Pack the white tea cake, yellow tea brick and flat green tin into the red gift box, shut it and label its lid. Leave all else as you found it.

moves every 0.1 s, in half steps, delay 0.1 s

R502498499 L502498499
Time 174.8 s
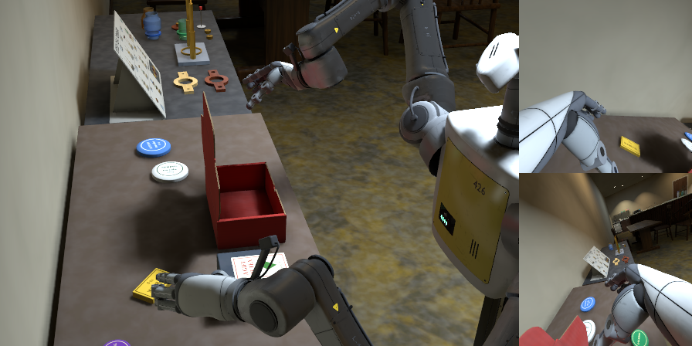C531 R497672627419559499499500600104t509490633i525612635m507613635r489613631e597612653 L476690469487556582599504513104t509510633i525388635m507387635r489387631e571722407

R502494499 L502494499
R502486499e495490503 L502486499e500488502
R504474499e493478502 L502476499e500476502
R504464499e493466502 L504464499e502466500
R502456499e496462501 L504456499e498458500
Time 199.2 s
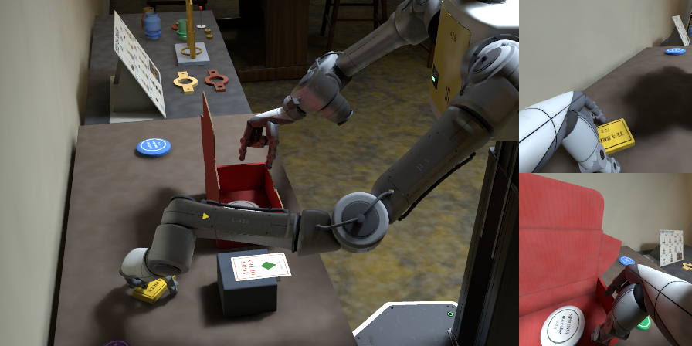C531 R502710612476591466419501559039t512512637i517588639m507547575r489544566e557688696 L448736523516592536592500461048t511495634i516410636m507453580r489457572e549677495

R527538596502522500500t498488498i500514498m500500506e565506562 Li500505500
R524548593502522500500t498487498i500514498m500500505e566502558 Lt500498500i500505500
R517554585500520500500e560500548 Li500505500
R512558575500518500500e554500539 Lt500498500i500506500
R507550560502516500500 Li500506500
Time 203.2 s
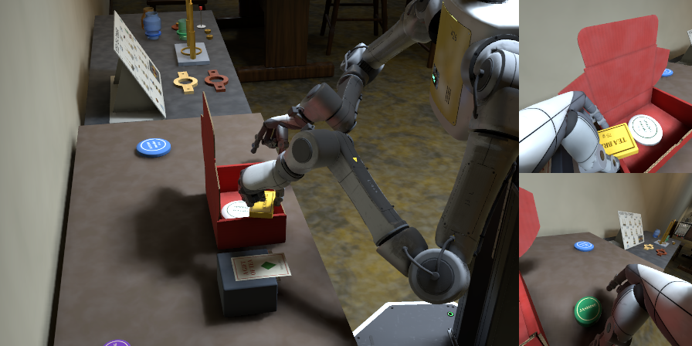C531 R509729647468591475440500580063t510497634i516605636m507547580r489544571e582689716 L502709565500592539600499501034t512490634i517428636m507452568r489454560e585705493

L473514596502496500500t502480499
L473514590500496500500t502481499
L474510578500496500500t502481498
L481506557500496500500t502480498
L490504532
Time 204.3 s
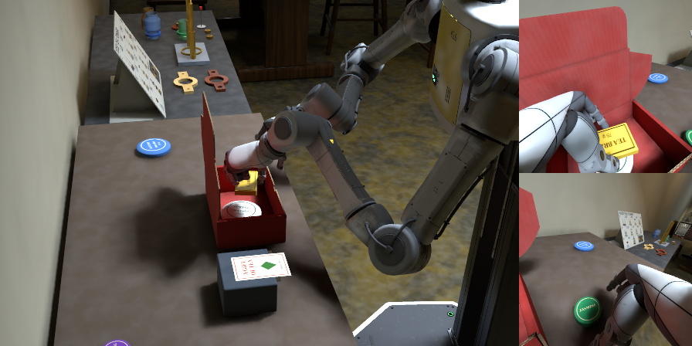C531 R509729648468591475440500580063t510497634i516605636m507547580r489544571e582689717 L493713590498592539600500506034t512490634i517428636m507452568r489454560e575708515

hold
L501498496
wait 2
L502500499
L500508498
L499520498
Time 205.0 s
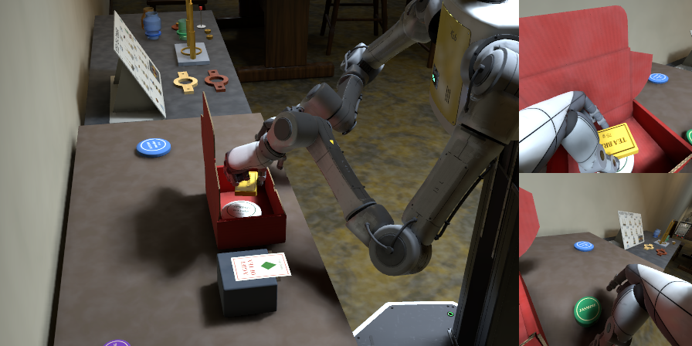C531 R509729648468591475440500580063t510497634i516605636m507547580r489544571e582689717 L493713590498592539600500506034t512490634i517428636m507452568r489454560e575708515

L497542497
L495558497
L495556497
L495544497
L499532498
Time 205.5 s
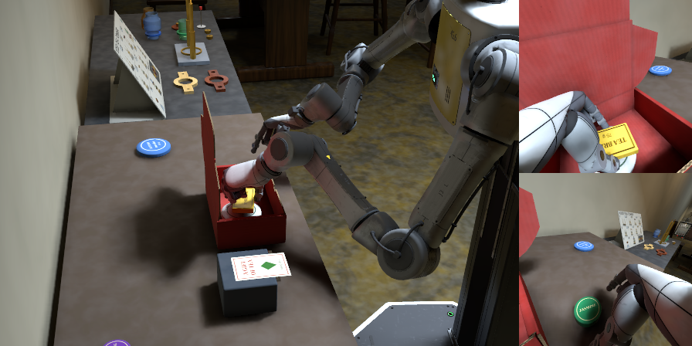C531 R509729648468591475440500580063t510497634i516605636m507547580r489544571e582689717 L492726589498592539600499506034t512490634i517428636m507452568r489454560e579710514

L500520498
hold
L502500499
hold
hold
R497506495t500501500i500499500 Lt502485499i501514496
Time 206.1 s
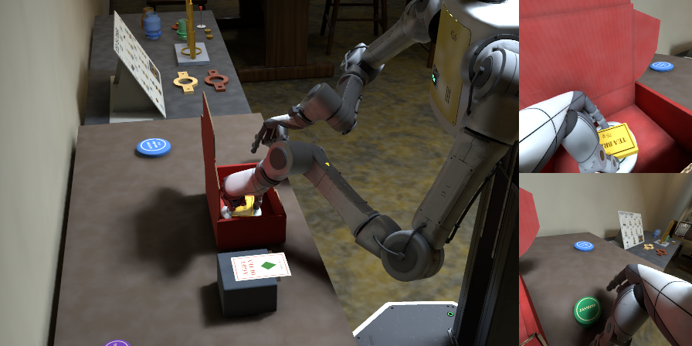C531 R509729648468591475440500580063t510497634i516605636m507547580r489544571e582689717 L491730589498592539600500506034t512490634i517428636m507452568r489454560e581711515

R490514491t501504500i500496500 L502494499t501495500i500505499
R481522485 Lt500501500i501500500
R474526481t501504500i500497500e477508478 L500492498i501499500
R478520482t501504500i500497500 L500482498
R485510486t501504500i500497500 L502466499t500501500i500499500e481488493
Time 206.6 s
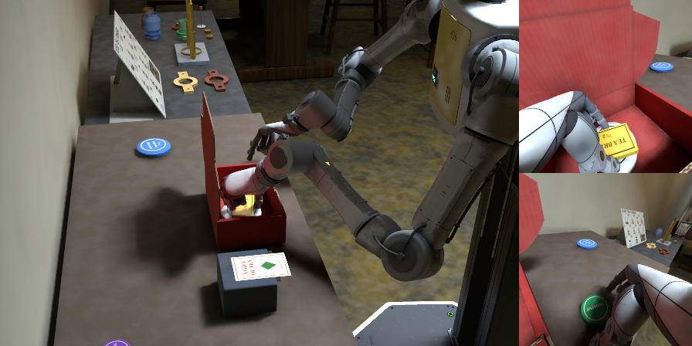C531 R504734645468591475440500580057t510501634i517601636m507547580r489544571e579691713 L491729589498592540600500506037t512492634i517426636m507452568r489454560e581711514

R494504492t501504500i500497500 L507440496t500502500i500497500m500500501r500501501
Rt501504500i500497500 L514422485t499504500i499490500m500501506r500502505
Rt501504500i500497500 L529424460t499506500i499484500m500502508r500503507
R502498499500500498500t501504500i500497500 L543438437t499508500i500483500m500501508r500502507
Rt501504500i500497500 L546454417t499505500m500500506r500500506
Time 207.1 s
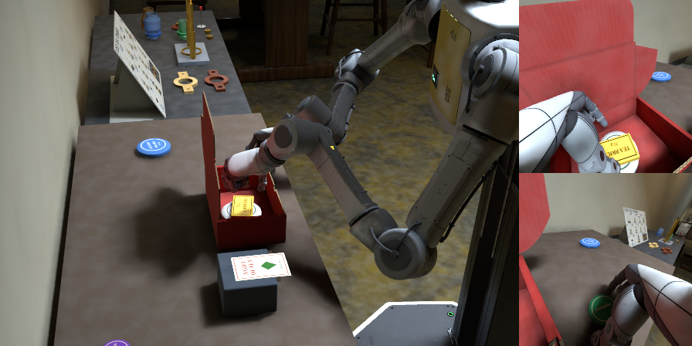C531 R502736643468591475440501580047t512508634i517596636m507547580r489544571e577692711 L495712583497592540600500506048t511497634i516413636m507453575r489457566e579708508

Rt501504500i500497500 L543468406t500501500i500495499
Rt501504500i500497500 L536478400t500498500r500500502
R502498500i500497500 L530482398e544478416
Rt501503500i500496500 L526482397t501498500m500500501
Rt500503500 L522484396t501497500
